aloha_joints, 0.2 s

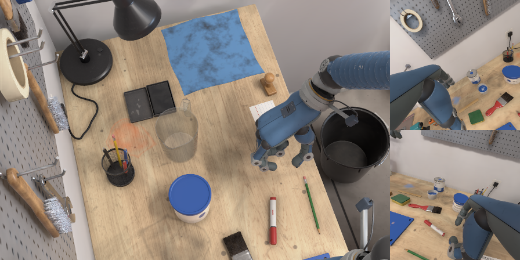R joints 134 -9 -33 118 -69 50 80, 649 -370 134, 1 31 -95, 100 -7 -1, 23, tips 29 39 180, 31 105 178, 11 70 120, -18 65 107. L joints 133 13 58 83 100 61 -114, 774 11 383, 0 0 -100, -100 0 0, 154, tips 26 17 196, 37 -167 198, 7 -168 200, -22 -169 194. Torso joints 332. Camera 977 220 1713, -7 -43 -90, -97 25 -4
[2.317, 0.219, 1.021, 1.444, 1.746, 1.061, -1.987, 1.00, 0.026, 0.017, 0.196, 0.037, -0.167, 0.198, 0.007, -0.168, 0.200, -0.022, -0.169, 0.194, 2.339, -0.155, -0.577, 2.052, -1.199, 0.869, 1.393, 0.15, 0.029, 0.039, 0.180, 0.031, 0.105, 0.178, 0.011, 0.070, 0.120, -0.018, 0.065, 0.107, 0.332]

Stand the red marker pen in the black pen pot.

[2.316, 0.219, 1.022, 1.443, 1.748, 1.063, -1.989, 1.00, 0.026, 0.017, 0.196, 0.037, -0.167, 0.199, 0.007, -0.168, 0.200, -0.022, -0.169, 0.194, 2.232, -0.170, -0.508, 2.007, -1.043, 0.870, 1.336, 0.11, 0.029, 0.043, 0.178, 0.031, 0.104, 0.178, 0.010, 0.069, 0.120, -0.018, 0.065, 0.107, 0.332]
